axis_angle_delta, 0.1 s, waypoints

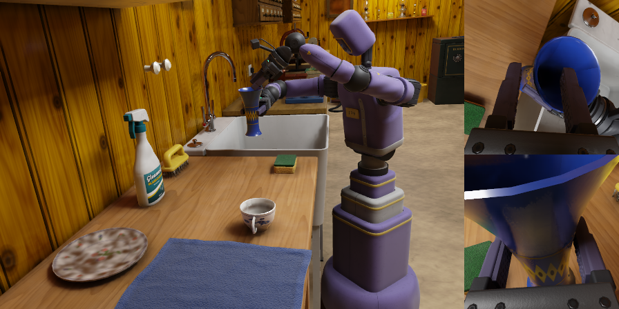R 529 -97 484, 86 49 -15, 50 -87 0, 50. L 534 -55 586, 55 -53 -65, -47 -84 28, 34. Camera 1198 953 761, -46 -83 -33, -86 51 -9

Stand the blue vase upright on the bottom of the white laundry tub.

right position: -0.7 -2.3 -0.3; rotation: -0.04 -0.09 -0.99 4.3; gripper: 4.0
left position: -2.0 1.9 2.1; rotation: 0.19 0.31 0.93 0.4; gripper: 6.8
